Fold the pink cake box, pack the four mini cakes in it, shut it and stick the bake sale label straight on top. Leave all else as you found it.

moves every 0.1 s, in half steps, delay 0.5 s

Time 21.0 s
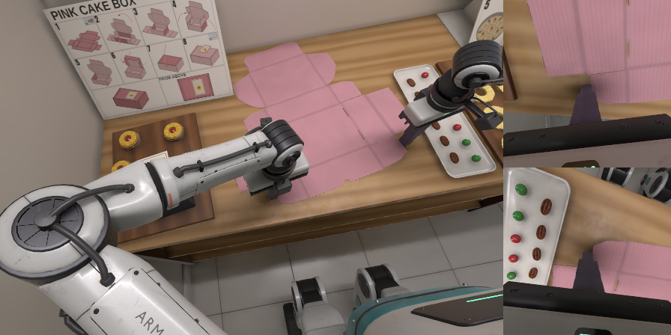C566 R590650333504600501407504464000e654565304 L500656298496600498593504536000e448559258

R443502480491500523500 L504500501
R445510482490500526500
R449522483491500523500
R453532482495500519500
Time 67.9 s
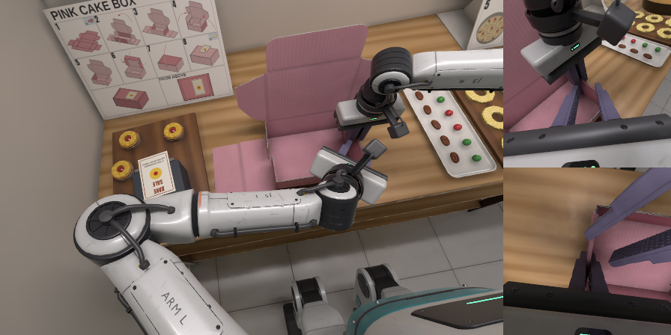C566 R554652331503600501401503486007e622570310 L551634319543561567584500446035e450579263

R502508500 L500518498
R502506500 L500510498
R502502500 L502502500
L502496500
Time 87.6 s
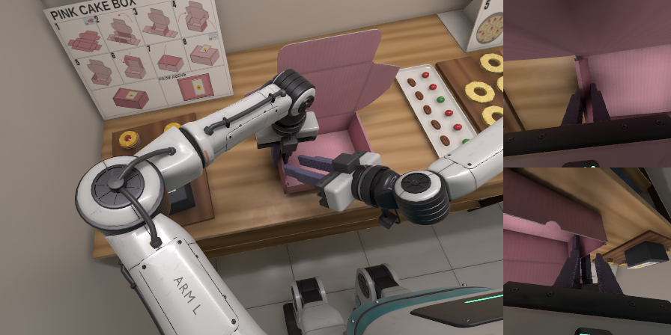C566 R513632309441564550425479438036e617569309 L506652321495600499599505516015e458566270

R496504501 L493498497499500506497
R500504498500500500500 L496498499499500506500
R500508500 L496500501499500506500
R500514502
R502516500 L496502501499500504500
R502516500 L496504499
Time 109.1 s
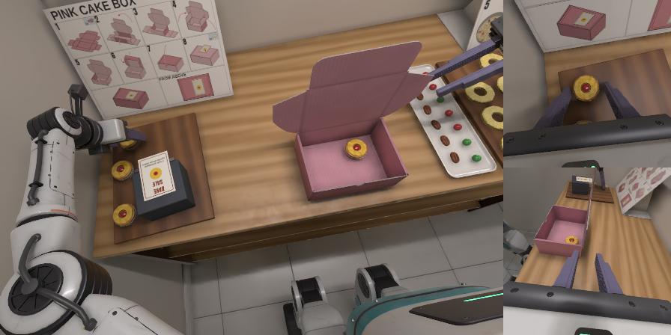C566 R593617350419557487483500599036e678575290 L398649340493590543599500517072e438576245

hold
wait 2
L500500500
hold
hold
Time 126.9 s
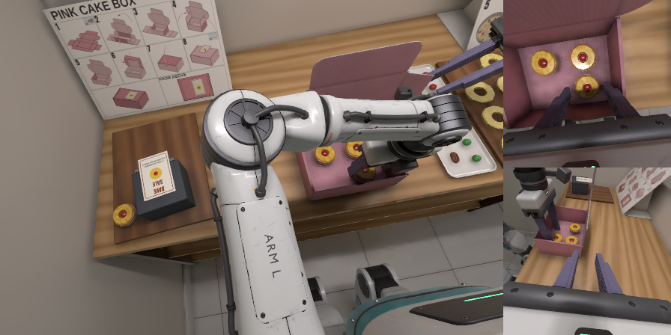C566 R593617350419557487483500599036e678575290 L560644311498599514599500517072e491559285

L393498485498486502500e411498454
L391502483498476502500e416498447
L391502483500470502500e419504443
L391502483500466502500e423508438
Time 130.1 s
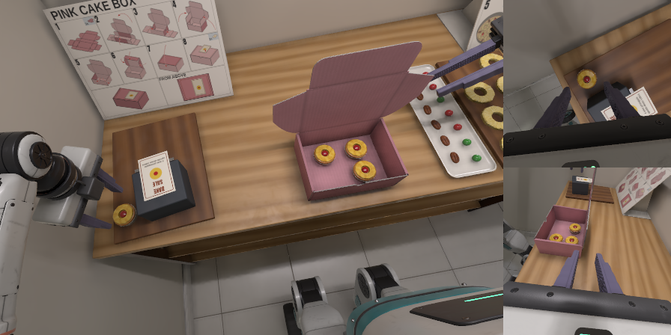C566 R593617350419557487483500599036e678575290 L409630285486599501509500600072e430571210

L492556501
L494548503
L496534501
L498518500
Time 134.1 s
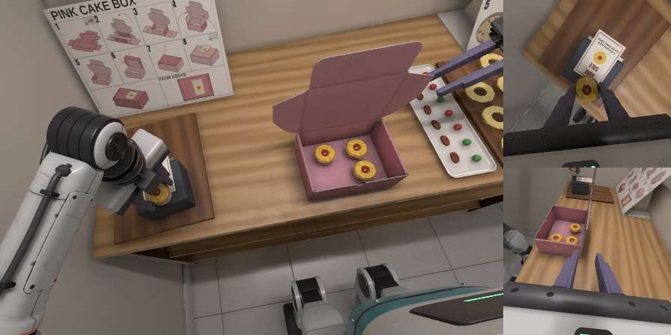C566 R593617350419557487483500599036e678575290 L444624291487599508555501584051e430568216

L601500516500538498500
L603502516500538498500
L603502516500538498500
L603502514500538498500e538476569
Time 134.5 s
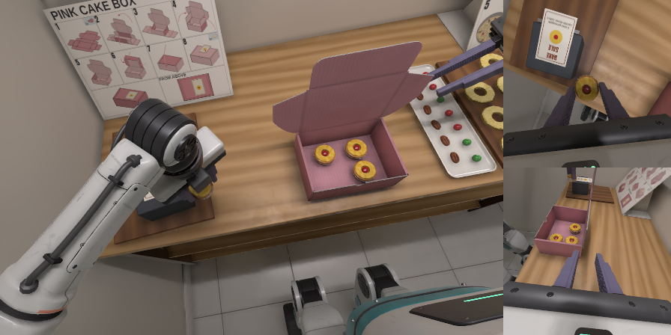C566 R593617350419557487483500599036e678575290 L464625294490599510575501566052e431565224

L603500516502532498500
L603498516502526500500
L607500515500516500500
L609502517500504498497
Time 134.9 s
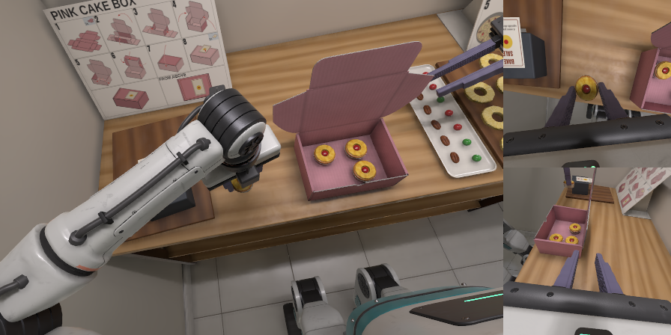C566 R593617350419557487483500599036e678575290 L487625298493599512591501542049e436560238

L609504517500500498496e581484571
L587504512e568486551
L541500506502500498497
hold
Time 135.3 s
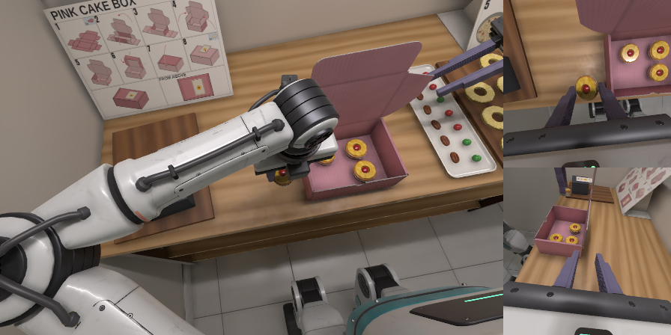C566 R593617350419557487483500599036e678575290 L512625302497599514598501517048e450554260

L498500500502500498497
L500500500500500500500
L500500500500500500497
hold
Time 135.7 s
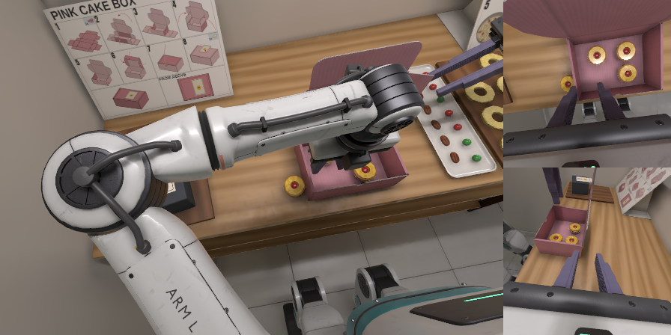C566 R593617350419557487483500599036e678575290 L532626305497599513599501517044e463552271

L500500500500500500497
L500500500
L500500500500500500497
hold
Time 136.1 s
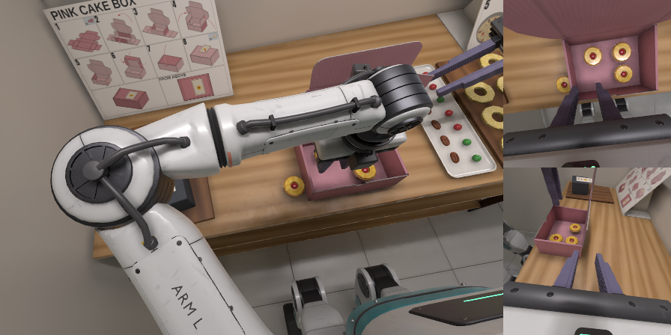C566 R593617350419557487483500599036e678575290 L533626305498599514599500517038e464552271

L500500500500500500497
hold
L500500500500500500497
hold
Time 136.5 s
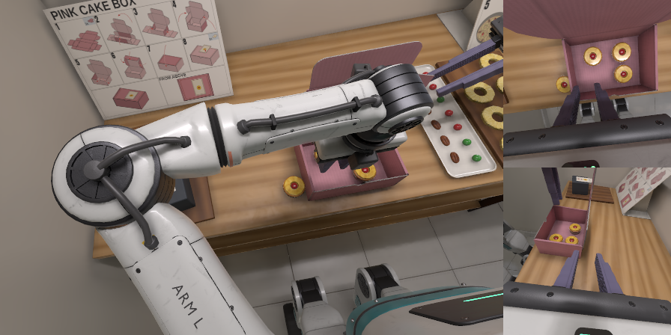C566 R593617350419557487483500599036e678575290 L533626305498599514599500517032e464552271

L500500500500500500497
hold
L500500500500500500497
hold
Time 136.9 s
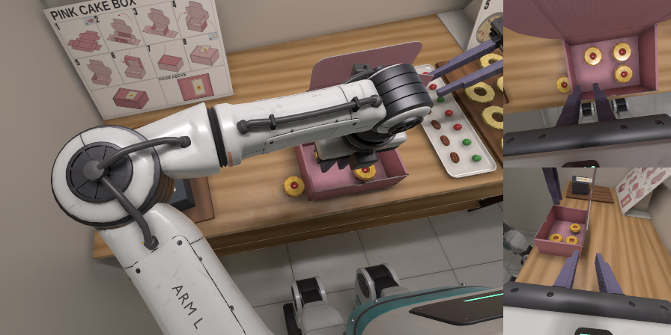C566 R593617350419557487483500599036e678575290 L533626305498599514599500517026e464552271

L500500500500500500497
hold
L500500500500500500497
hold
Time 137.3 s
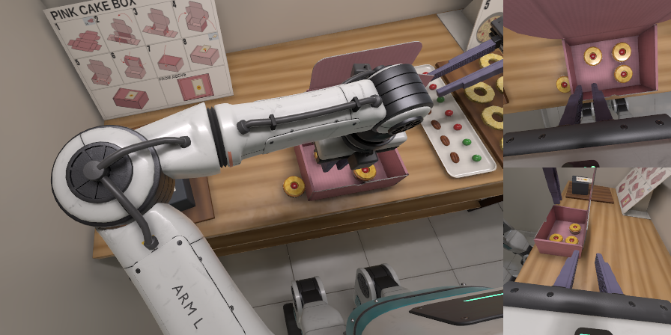C566 R593617350419557487483500599036e678575290 L533626305498599514599500517020e464552271

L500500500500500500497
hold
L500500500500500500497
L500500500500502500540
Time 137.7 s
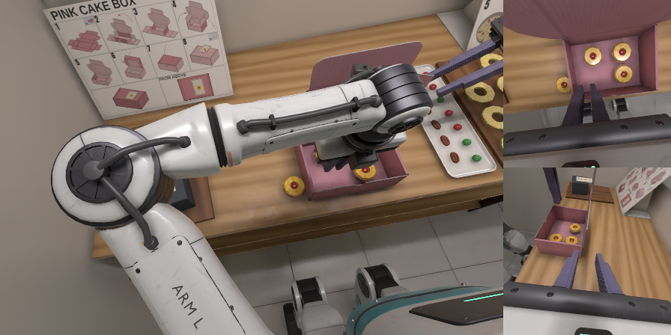C566 R593617350419557487483500599036e678575290 L533626305498599514599500517014e464552271

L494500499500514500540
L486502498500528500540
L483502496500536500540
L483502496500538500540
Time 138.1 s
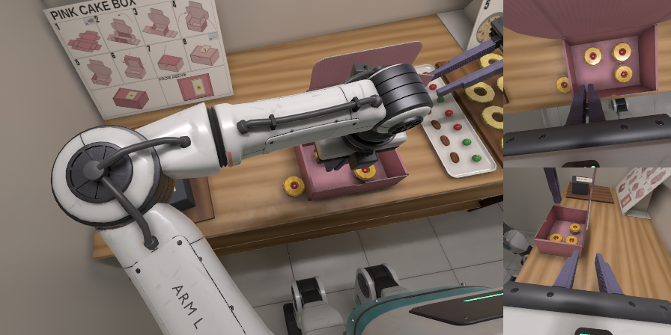C566 R593617350419557487483500599036e678575290 L533626305498599514599500517006e464552271

L484502498500538500540
L482504499500538500536
L481502497500536500500
L483502496500536500500
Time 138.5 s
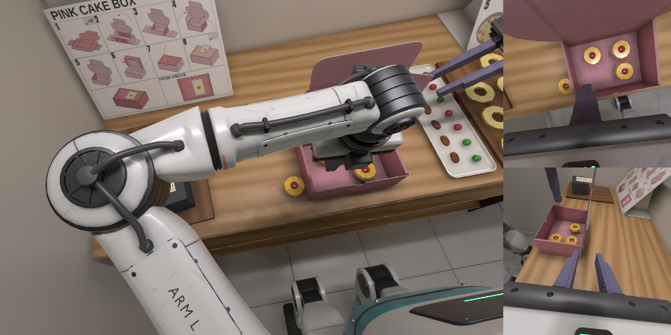C566 R593617350419557487483500599036e678575290 L531626305499599514600500506000e461553270

L483502496500538500500e484506484
L484502498500538500500e484504484
L482502499500536500500
L483502496500536500500
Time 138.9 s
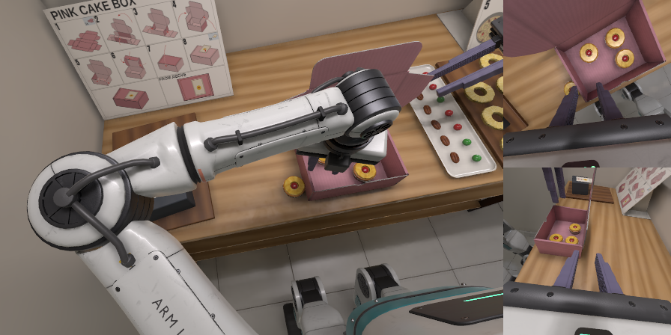C566 R593617350419557487483500599036e678575290 L527626304503599514597500477040e456556266

L483502496500536500500
L484502498500538502500
L482502499500538502500
L481502497500536500500
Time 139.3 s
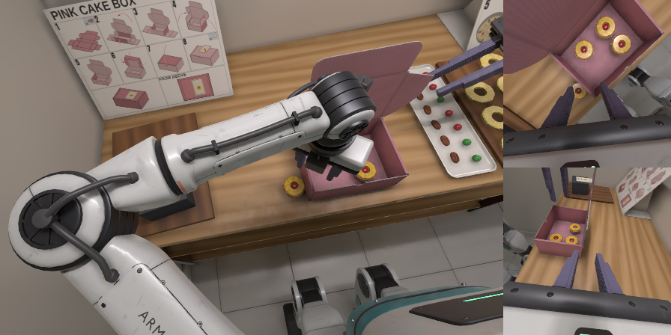C566 R593617350419557487483500599036e678575290 L524627304507599512587500451067e451558262

L481502497500536500500
L484502498500538500500
L484504498500538500500
L483504496500536500500e492500489
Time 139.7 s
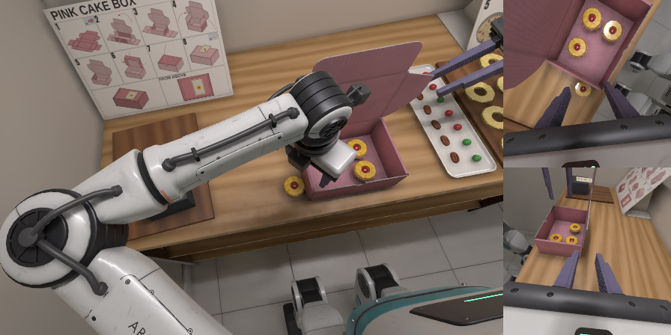C566 R593617350419557487483500599036e678575290 L520627303510599510567500426072e447561258

L483502496500536500500
L484500498500536500500
L490502499500524500500
hold
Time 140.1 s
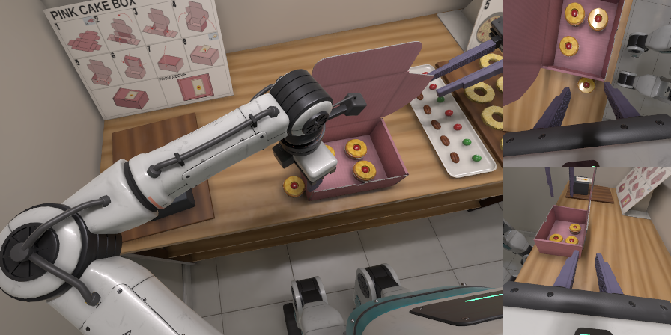C566 R593617350419557487483500599036e678575290 L516628302513599507547500412072e445563256

hold
L502530502
L505562503
L505574503
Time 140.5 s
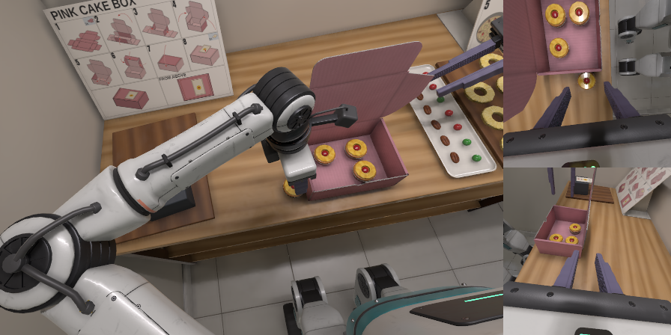C566 R593617350419557487483500599036e678575290 L512628302514599503521500402072e443564254

L507572503
L508572503
L508570503e508522511
L506550501
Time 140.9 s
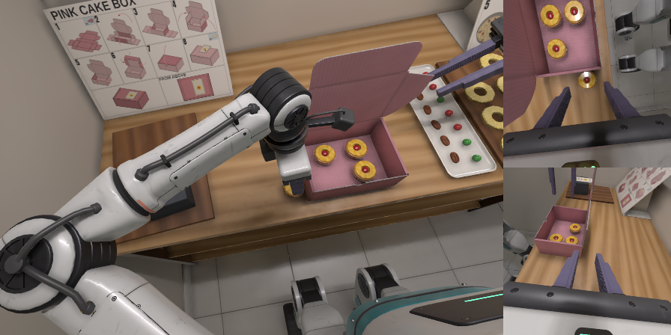C566 R593617349419557487483500599036e678575290 L512631302514599502517500401072e443565254

L504526499
L502512500
hold
hold
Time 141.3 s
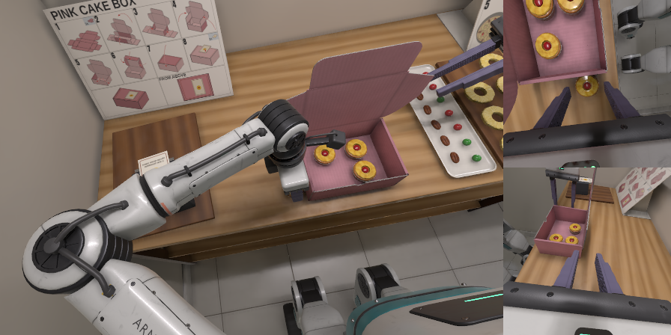C566 R593617350419557487483500599036e678575290 L514647303514599502517500401072e444572256

hold
L500498500500500500476
hold
hold
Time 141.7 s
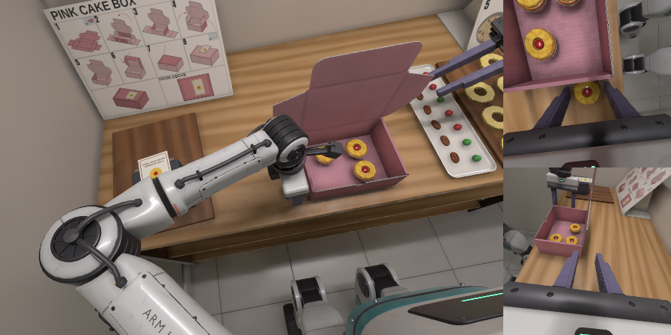C566 R593617350419557487483500599036e678575290 L515655303514599502517500401072e445575258

hold
hold
hold
hold
hold
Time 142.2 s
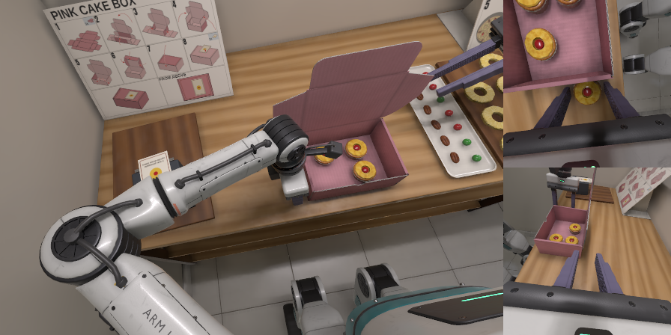C566 R593617350419557487483500599036e678575290 L515654303514599502517500401060e445575258

hold
hold
hold
hold
Re500490502 L496488499e497486496
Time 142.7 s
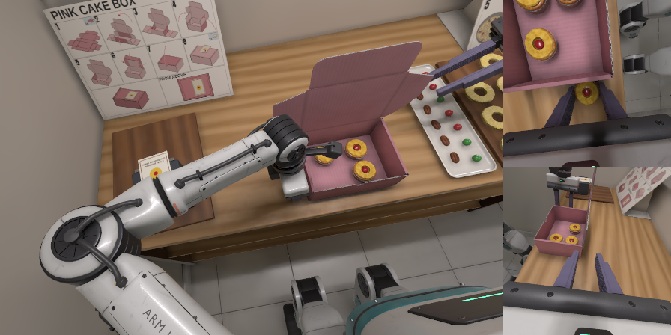C566 R593617350419557487483500599036e678575290 L515655303514599502517500401049e445575258

L490470499
L488438500
L490418497500498502500
L492428499500484502500
L496454499498470500500
L496470499498464500500
L496472501500462500500
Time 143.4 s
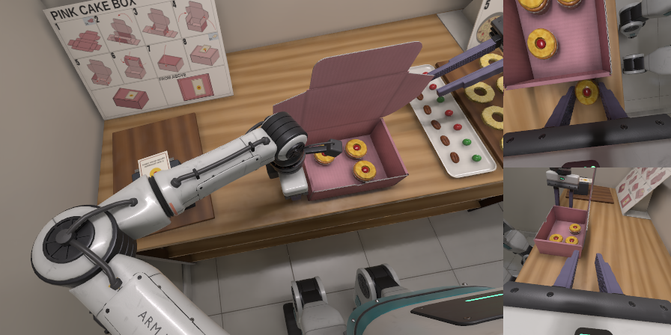C566 R593617350419557487483500599036e678574290 L514651303514599502517500401049e445572257

L498470500500462500500
L502472500500464500500e502478498
L510476501500466500500
L517480504500464500500
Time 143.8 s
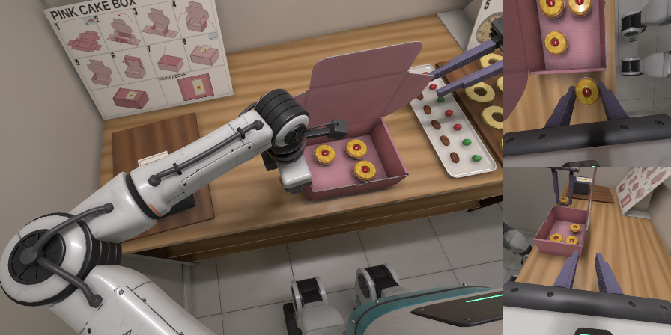C566 R593617349419557487483500599036e678574290 L512637302513599504528500404049e443567254

L523488505500464500500
L527494504500464500500
L529498504500464500500
L529500504500464500500
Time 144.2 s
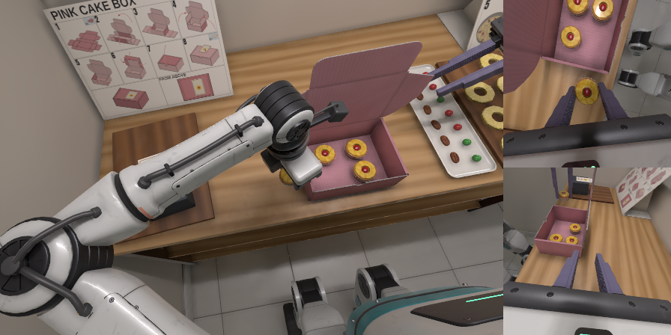C566 R593617350419557487483500599036e678574290 L511631302511599508554500416049e443563253

L529502504500464498500
L527500506500464498500e525486523
L527500506500464500500
L529502506500464500500
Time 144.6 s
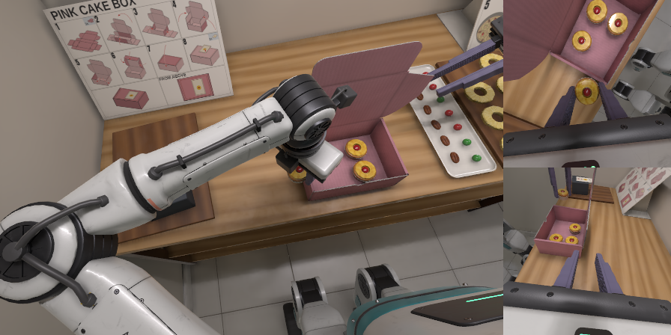C566 R593617350419557487483500599036e678574290 L517628303508599511577500437049e447560258

L529502504500464500500
L529500504500464500500
L529500504500464500500
L529502504500464498500
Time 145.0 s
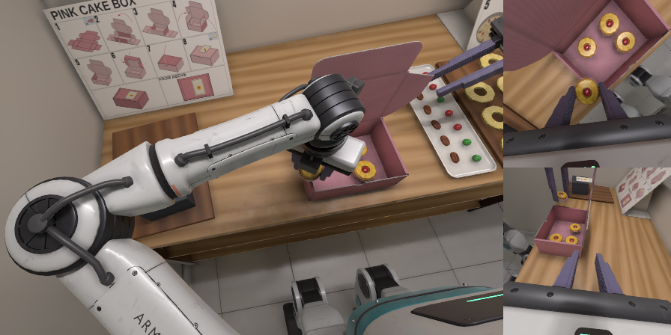C566 R593617350419557487483500599036e678574290 L522628304506599512590500457049e451558262

L527502506502464498500
L527508506502466500500e535490521
L527534506500474500500e536500523
L525562508500486500500e532524526
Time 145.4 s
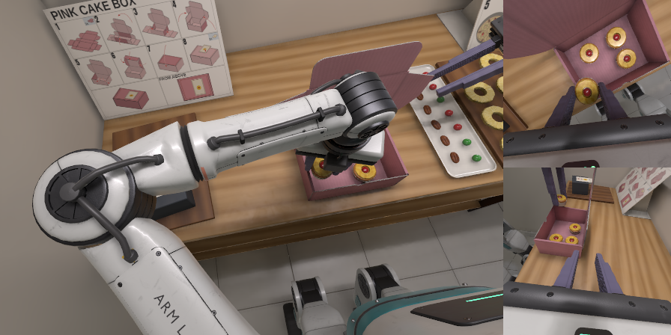C566 R593617350419557487483500599036e678574290 L529628306501599514599500487049e460556270

L515586508e521544523
L505594505e510550517
L500576502e503542510
L498548500e505526505
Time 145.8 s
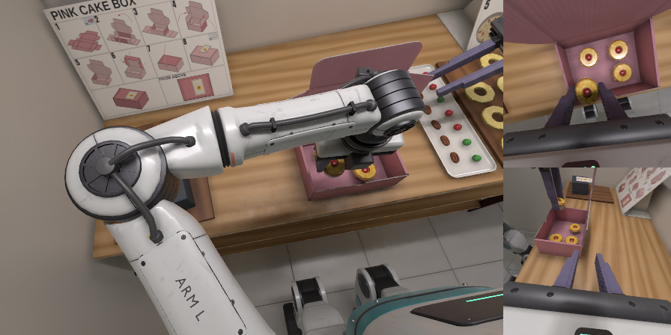C566 R593617350419557487483500599036e678574290 L535629307499599514599500511049e465554273

L500526500
L500514500
L500508500
hold
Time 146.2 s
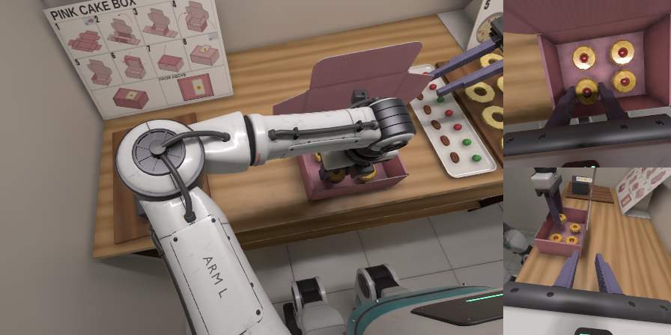C566 R593617350419557487483500599036e678574290 L538646308497599514599500517049e470562278

hold
R500500500500500500513 L500500500500498500521
hold
hold
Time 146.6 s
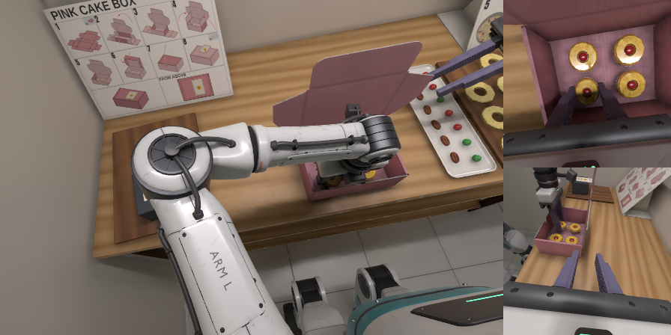C566 R593617350419557487483500599036e678574290 L538654308498599514599500517049e470566279

hold
hold
hold
L500476500
L500430500
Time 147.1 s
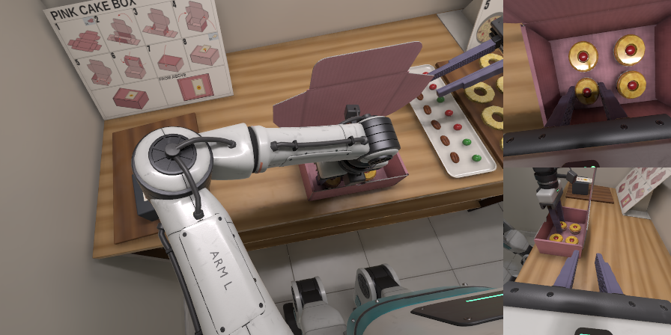C566 R593617349419557487483500599036e678574290 L538654308497599514598500518049e471566279

R500500500 L500404500502506498500
L500408500507516495500e474454475
L492424499511524492500e461466467
L482436499515530490500e443480456
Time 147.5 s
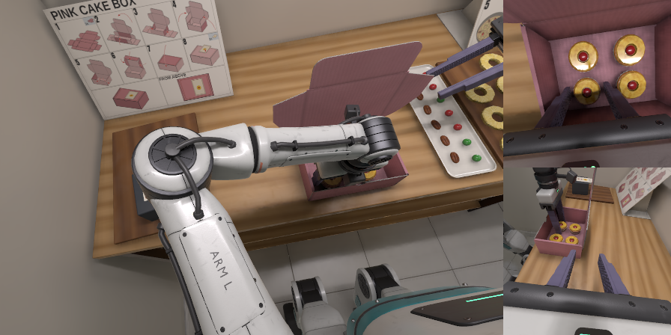C566 R593617349419557487483500599049e678574290 L538654308498599514598500517070e470566279

L467450495514532488500e427496442
L452466493514532488500e417510427
L443478494516534488500e415524415
L439482495516534488500e420532406
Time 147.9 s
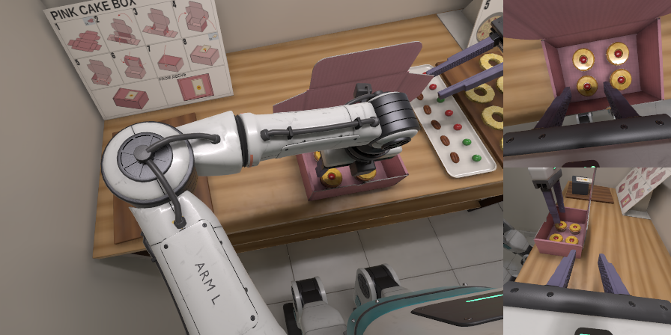C566 R593617350419557487483500599049e678574290 L538637308500599517599498512070e467558275

L437484497517532490500e429532401
L439486497517532490500e443532401
L439486499515532490500
L438488503514534488500
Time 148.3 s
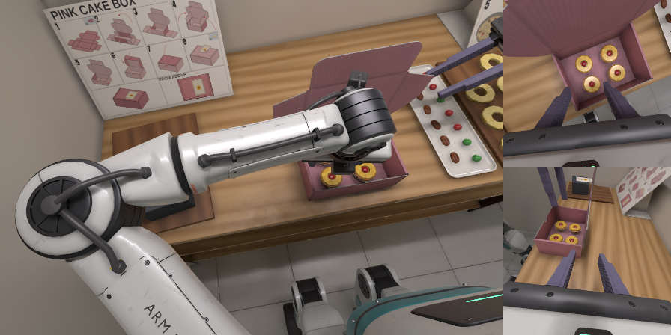C566 R593617350419557487483500599049e678574290 L530625307516595528598488484070e447558257

L439488513516534488500
L443488524517532490500
L449488536517532490500
L454490543517534490500
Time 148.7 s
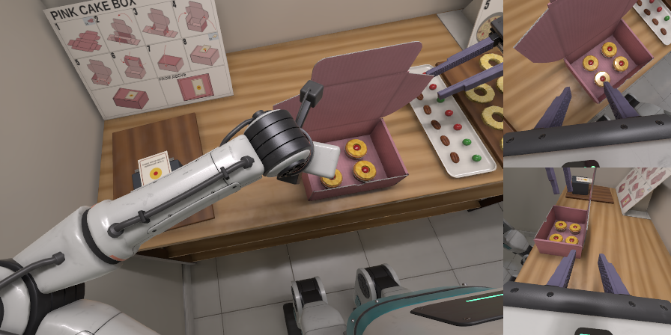C566 R593617350419557487483500599049e678574290 L518622306530590533591484462070e436564241

L458492548517534490500
L465492551519534489500
L476494556519532489500
L484496561517532490500
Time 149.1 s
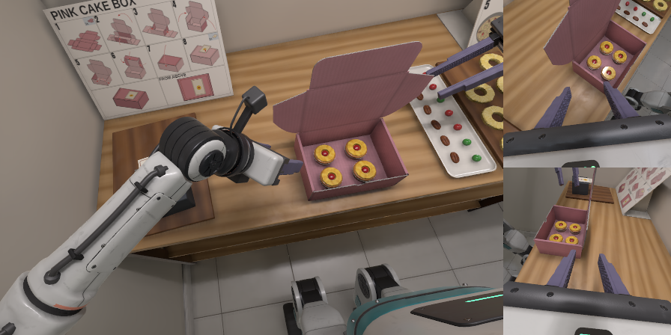C566 R593617349419557487483500599049e678574290 L505619309546582534577483439070e431570224

L493498564517532490500e523510576
L499500565517532490500e532508580
L501502566519532489500
L501502566519532489500
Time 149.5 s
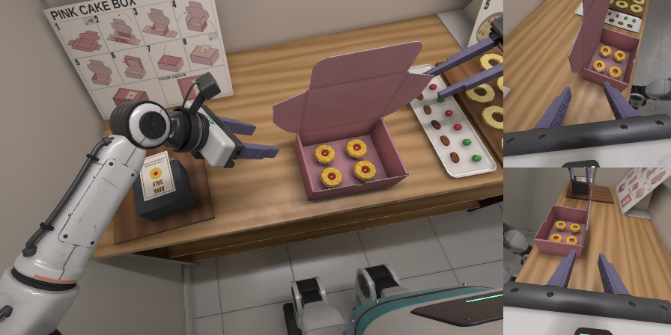C566 R593617350419557487484500599049e678574290 L494617320563572530555486417070e432573230

L501502550513524492500
L501500524
L499498506502500500500
hold
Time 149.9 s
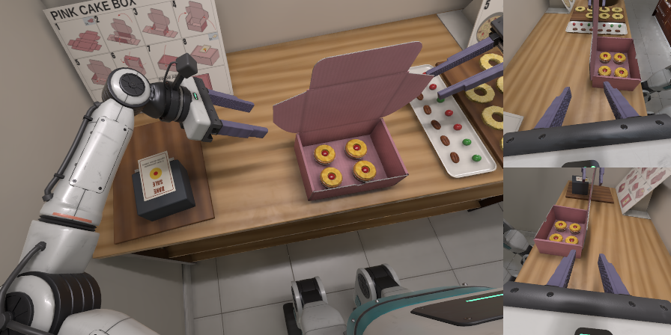C566 R593617350419557487484500599049e678574290 L493616332574564522534492406070e436575243

hold
R462500491 L519502503500500500478
R424500480 L537500505
R408500477 L545500506
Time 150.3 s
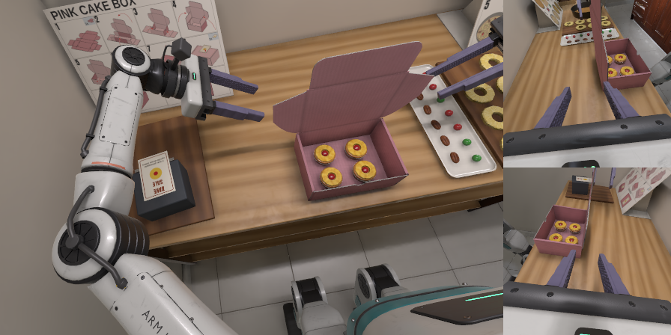C566 R593617350419557487484500599049e678574290 L494616342581557513517499401070e446578258

R412500478 L541500504
R412500476 L527500502
R418500477
R450500487
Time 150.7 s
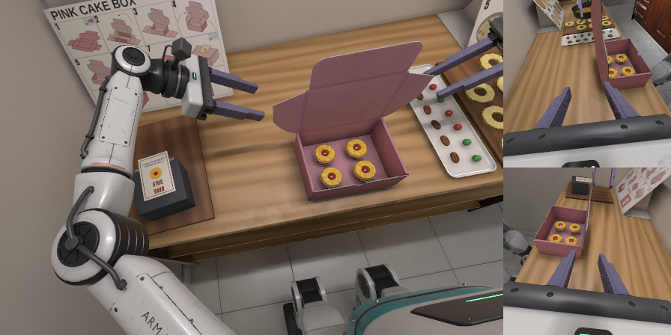C566 R590617349419557487484500599049e677574290 L495616343581557514517500401070e446578258

R483500496
hold
R502500500500498500500
hold
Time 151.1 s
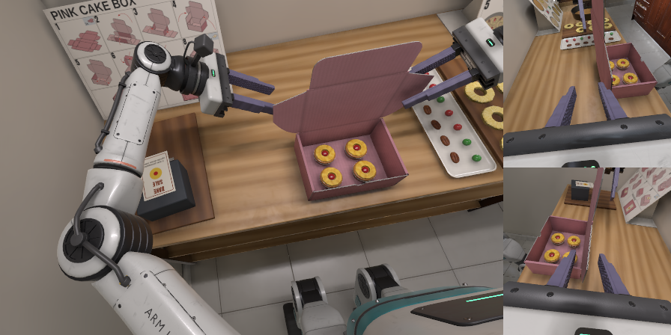C566 R570617344419557486483500599049e672574295 L503616344581557514517500401048e447579259

R500500500
R500500500500500500460
R500500500500500500460
R500500500500500500460
